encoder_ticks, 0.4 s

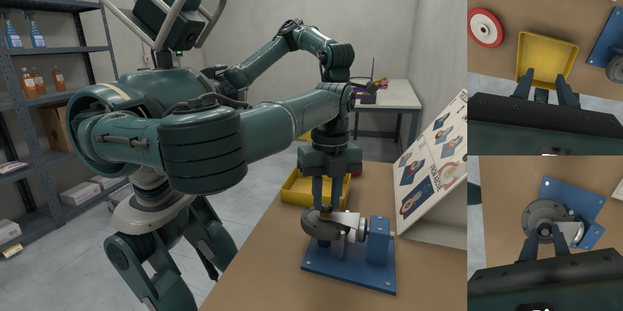R joints 97 24 -92 100 -83 89 137, 428 -46 113, -1 0 -100, 87 49 0, 25. L joints 134 42 -126 113 -61 76 -123, 403 188 175, -1 1 -100, 0 -100 -1, 40. Torso joints 372. Base. Camera 500 -570 419, -44 83 -35, 89 44 -7
3152,2316,998,3188,1102,3063,3607,25,3575,2523,613,3334,1350,2916,652,40,372,0,0,2048

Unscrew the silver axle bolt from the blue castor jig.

3151,2315,998,3187,1102,3063,3601,22,3575,2523,613,3334,1350,2916,652,40,372,0,0,2048
